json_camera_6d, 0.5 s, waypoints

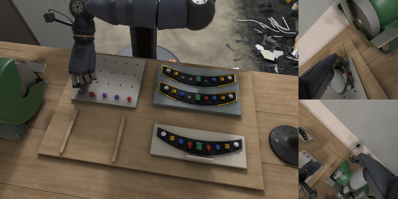R -326 -235 415, 0 50 87, 0 87 -50, 96, tips 15 -12 123, 21 106 124, 4 106 125, -13 107 122, -28 104 102. L -213 -61 675, -1 55 83, 13 -83 55, 10, tips 17 -29 106, 18 -64 108, 7 -44 74, -10 -40 66, -22 -39 60. Camera 585, 0 -50 -87
{"right": {"position": [-0.326, -0.235, 0.415], "rotation": [1.000, -0.006, -0.002, 0.004, 0.869, -0.495], "gripper": 0.096, "thumb": [0.015, -0.012, 0.123], "index": [0.021, 0.106, 0.124], "middle": [0.004, 0.106, 0.125], "ring": [-0.013, 0.107, 0.122], "little": [-0.028, 0.104, 0.102]}, "left": {"position": [-0.213, -0.061, 0.675], "rotation": [-0.992, -0.110, 0.063, 0.126, -0.828, 0.547], "gripper": 0.010, "thumb": [0.017, -0.029, 0.106], "index": [0.018, -0.064, 0.108], "middle": [0.007, -0.044, 0.074], "ring": [-0.010, -0.040, 0.066], "little": [-0.022, -0.039, 0.060]}}

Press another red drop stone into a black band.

{"right": {"position": [-0.325, -0.236, 0.415], "rotation": [1.000, -0.006, -0.001, 0.004, 0.868, -0.496], "gripper": 0.096, "thumb": [0.015, -0.012, 0.123], "index": [0.021, 0.106, 0.124], "middle": [0.004, 0.106, 0.125], "ring": [-0.013, 0.107, 0.122], "little": [-0.028, 0.104, 0.102]}, "left": {"position": [-0.212, -0.057, 0.682], "rotation": [-0.992, -0.112, 0.064, 0.129, -0.827, 0.547], "gripper": 0.006, "thumb": [0.017, -0.033, 0.106], "index": [0.018, -0.060, 0.108], "middle": [0.007, -0.044, 0.074], "ring": [-0.010, -0.041, 0.066], "little": [-0.021, -0.039, 0.060]}}
